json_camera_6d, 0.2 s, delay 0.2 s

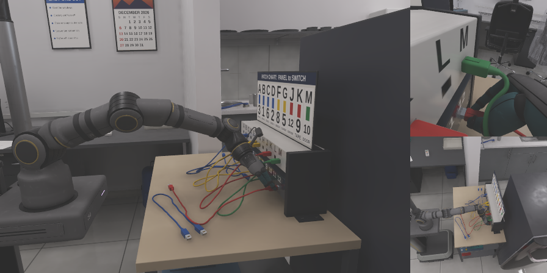R 195 142 790, 63 76 18, -2 25 -97, 0, tips 9 32 103, 13 51 106, 6 38 53. Base. Camera 394, -3 -97 -23
{"arm": {"position": [0.195, 0.142, 0.790], "rotation": [0.778, -0.605, -0.170, -0.019, 0.247, -0.969], "gripper": 0.000, "thumb": [0.009, 0.032, 0.103], "index": [0.013, 0.051, 0.106], "middle": [0.006, 0.038, 0.053]}, "base": [0.000, 0.000, 0.000]}

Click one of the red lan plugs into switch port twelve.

{"arm": {"position": [0.204, 0.141, 0.795], "rotation": [0.768, -0.590, -0.248, -0.082, 0.295, -0.952], "gripper": 0.000, "thumb": [0.018, 0.066, 0.082], "index": [0.021, 0.013, 0.081], "middle": [0.006, 0.038, 0.053]}, "base": [0.000, 0.000, 0.000]}
